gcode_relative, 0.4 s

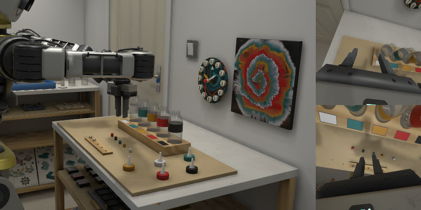R 456 -47 121, 0 0 -100, 24 -97 0, 22. L 571 158 182, 69 -14 -71, -20 -98 0, 62. Base. Camera -306 -1143 448, 64 74 -21, 76 -65 3

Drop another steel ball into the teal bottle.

T1 G91 G1 X-73.7 Y27.2 Z-45.8
T2 G91 G1 X-27.1 Y67.6 Z-6.5 A-1.5 B-7.9 C1.0 S62.0
